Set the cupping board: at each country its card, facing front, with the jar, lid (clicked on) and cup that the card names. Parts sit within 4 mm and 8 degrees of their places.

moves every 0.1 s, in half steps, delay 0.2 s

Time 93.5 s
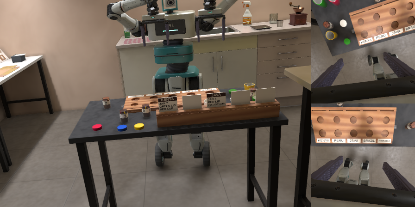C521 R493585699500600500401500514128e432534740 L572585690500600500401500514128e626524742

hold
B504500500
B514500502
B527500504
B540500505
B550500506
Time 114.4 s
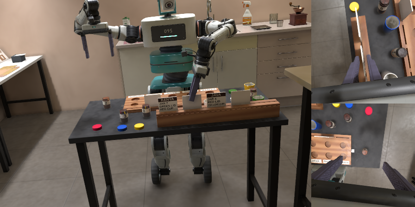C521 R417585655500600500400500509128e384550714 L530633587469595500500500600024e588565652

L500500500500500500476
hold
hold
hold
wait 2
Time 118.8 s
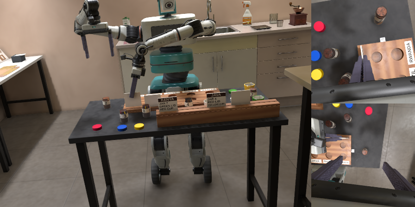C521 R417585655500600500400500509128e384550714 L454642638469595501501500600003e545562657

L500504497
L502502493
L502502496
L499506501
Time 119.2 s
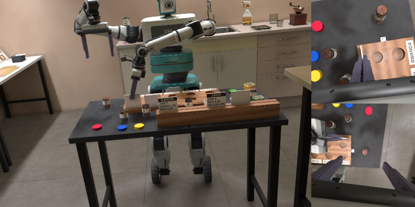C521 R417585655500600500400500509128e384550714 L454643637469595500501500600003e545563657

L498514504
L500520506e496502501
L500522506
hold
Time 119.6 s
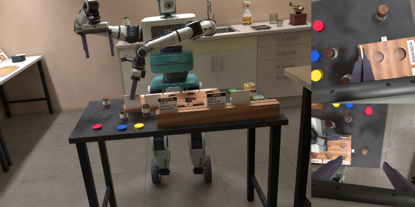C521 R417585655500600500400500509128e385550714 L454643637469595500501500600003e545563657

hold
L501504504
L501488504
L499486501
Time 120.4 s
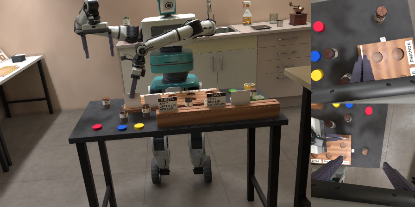C521 R417585655500600500400500509128e385550714 L454641638469595501501500600003e545561657

L502508496500498500500
L501510499
L500506500
L500504503
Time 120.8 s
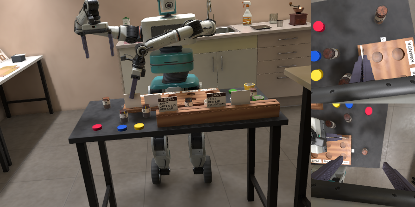C521 R417585655500600500400500509128e385550714 L454643637469595500500500600003e545562657

L500502506
L501502504
L500504500
L499512499
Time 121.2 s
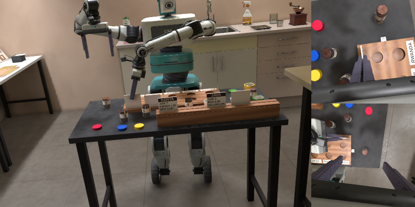C521 R417585655500600500400500509128e385550714 L454643638469595500500500600003e545562657

L500518497
L500512497
hold
hold
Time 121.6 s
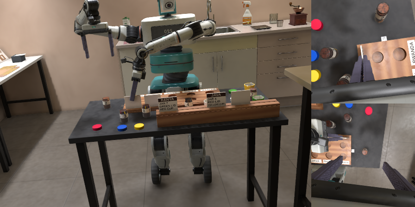C521 R417585655500600500400500509128e385550714 L454646637469595500500500600003e545564657

L500500500499500501510
hold
hold
hold
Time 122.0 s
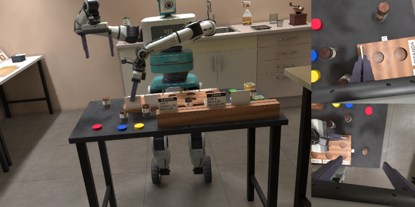C521 R417585655500600500400500509128e385550714 L454646637469595500500500600003e545564657

hold
hold
L500482500
L501460499500498497500
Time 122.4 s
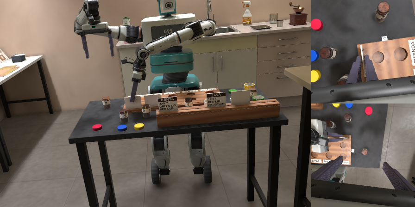C521 R417585655500600500400500509128e385550714 L454646637469595500500500600013e545564657

L507434496500490497500e504456504
L517418492500480494512e509440508
L531428486502462490500e508438512
L539450484502446487500e505446514
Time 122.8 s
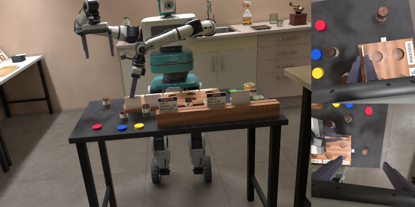C521 R417585655500600500400500509128e384550714 L456633636471596497492500600013e546555658

L543468483504440486500e501454516
L545476481506440486500
L545478481509440486500
L543480483511438488500
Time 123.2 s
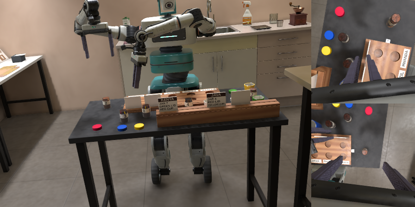C521 R417585655500600500400500509128e385550714 L464625633481598491456500590025e547545661

L542482481509438489500e492486509
L544486480512440489500e493492507
L542488475513440491500e494500503
L541490474512440492500
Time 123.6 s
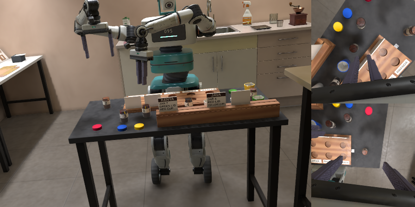C521 R417586655500600500400500509128e385550714 L473621629494600492420500561025e546543662

L538494474513440494500
L537496472514438495500
L534498472514438498500
L531498469514440501500
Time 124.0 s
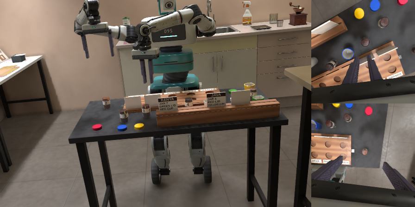C521 R417585655500600500400500509128e384550714 L483619623500600503401500513025e546545661

L530500468514440501500
L529500466515440502500
L526500466514440504500
L523498463511440506500
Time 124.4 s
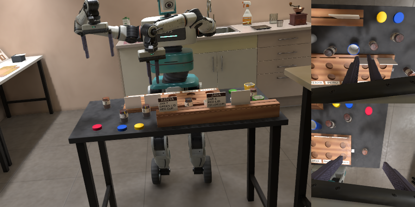C521 R417585655500600500400500509128e384550714 L490618616495599514406500467025e547551659

L521498463511440509500
L518500460511438509500
L517500456509438510500
L514498455508440512500
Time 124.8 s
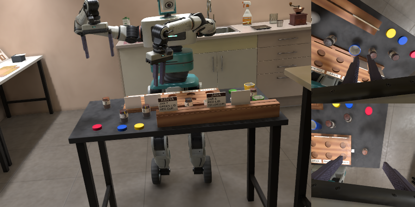C521 R417585655500600500400500509128e384550714 L494618609483597517426500432025e552555656

L514498453506440513500
L513500451506440513500
L513504443505440514500
L513510437502444514500
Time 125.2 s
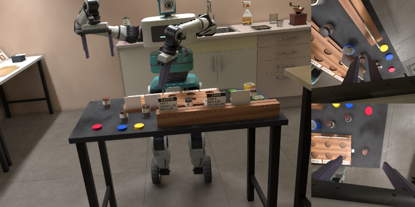C521 R417585655500600500400500509128e384550714 L498618597466593511470500405025e562556653

L514520450500462508500
L510526469500482503500
L504520486500494500500
hold
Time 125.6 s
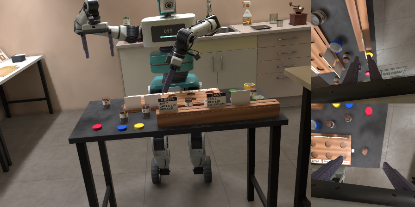C521 R417585655500600500400500509128e384550714 L501621588458591501498500400025e566560652

hold
hold
L500510500
L500522500
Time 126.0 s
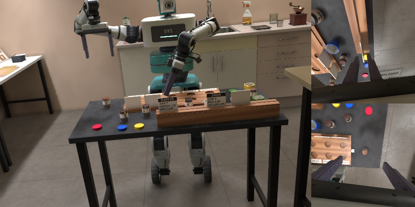C521 R417585655500600500400500509128e384550714 L501623587458591500500500400025e566560652

L500534500
L500540500
L501536501
L500526500
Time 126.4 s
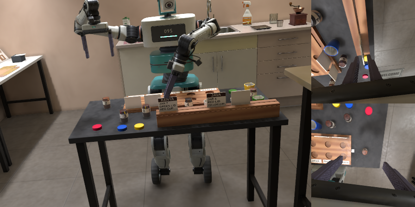C521 R417585655500600500400500509128e384550714 L501629587458591500500500400025e566564651

L500512500
L500504500
hold
L501500499500500500475
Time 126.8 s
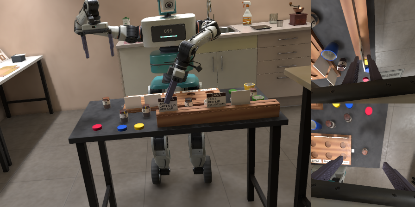C521 R417585655500600500400500509128e384550714 L501633587458591500500500400025e567565651

hold
hold
hold
hold
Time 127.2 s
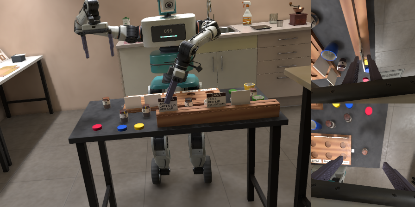C521 R417585655500600500400500509128e384550714 L501633587458591500500500400003e567565651

hold
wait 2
L500482500
L500460503
L506434513500508500500e510458505
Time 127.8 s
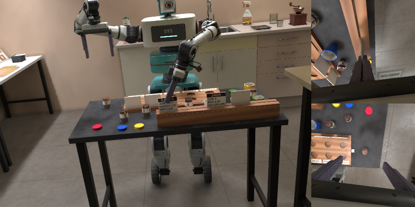C521 R417585655500600500400500509128e384550714 L501632587458591500500500400003e567565651

L514422525500518500500
L525436542500538500500
L531462558501556501500
L535480560501562501500
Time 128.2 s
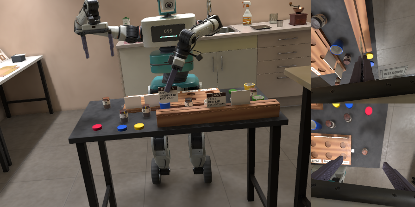C521 R417585655500600500400500509128e384550714 L505616594459591508479499402003e570556652

L534490559501562499500
L534492556501564499500
L537494553501564499500e494494503
L540496550500562500500
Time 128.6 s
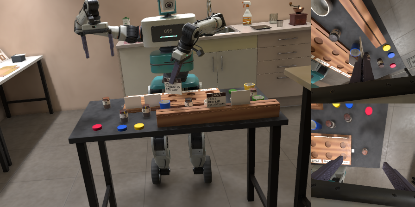C521 R417585655500600500400500509128e384550714 L511614605466591524441500419003e573556652

L541496549500562500500
L544496546501564499500
L547496544501564499500
L547498541500564500500e513488502
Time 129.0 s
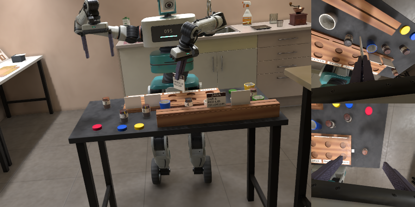C521 R417585655500600500400500509128e384550714 L521613617483591539408500461003e575554652

L549500540500562500500e520486504
L552502537501562499500e520488504
L552502534503562500500e522490504
L552506531500562500500e528490504
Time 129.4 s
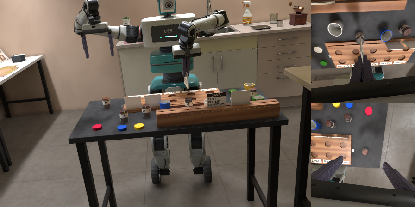C521 R417585655500600500400500509128e384550714 L531613624501591542400500501003e579552653

L552512528500564500500e529490506
L551516527500564500500e529490506
L550520523501562499500e525480510
L551526518501562499500e529482512
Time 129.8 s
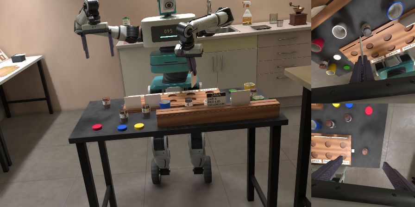C521 R417585655500600500400500509128e384550714 L542615631520591537412500548003e586550655

L549528516500562500500e532492509
L546532513500562500500e534500508
L545534508500562500500e534502508
L544536507500562500500e536504508
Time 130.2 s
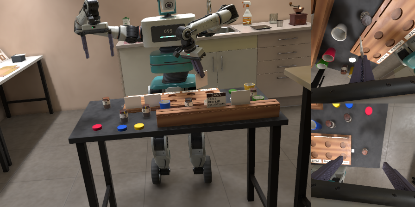C521 R417585655500600500400500509128e385550714 L554623635537591521449500586003e592547657

L541540507500562500500e539510508
L542552508500556500500e539516508
L542560508501548499500e543520510
L529550506503530500500e529518506
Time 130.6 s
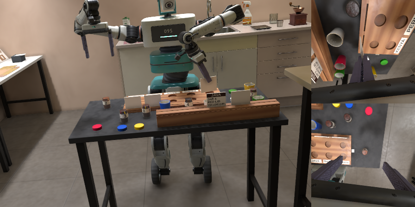C521 R417585655500600500400500509128e384550714 L562631636542591505487501599003e601549659

L514536504
L503520500500502500500
L500512500
hold
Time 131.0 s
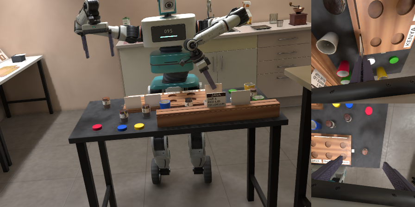C521 R417585655500600500400500509128e384550714 L566640637542591500500500600003e605553659

hold
hold
L499506501500498500500
L498512504
L500512503
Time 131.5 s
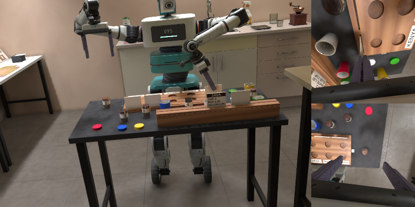C521 R417585655500600500400500509128e384550714 L566641637542591500500500600003e604553659

L500508500
L500504497
L499502496
L500502497
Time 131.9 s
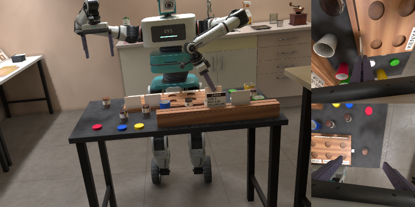C521 R417585655500600500400500509128e385550714 L566643637542591500500500600003e604554658

L500506500
L500514503
L500520506
L500522506
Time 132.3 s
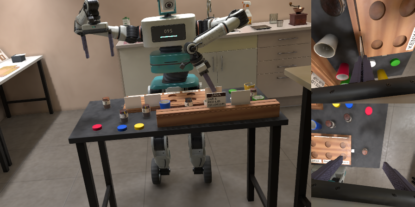C521 R417585655500600500400500509128e385550714 L566643637542591500500500600003e604555658

L500522503
L500522503
hold
L500520503
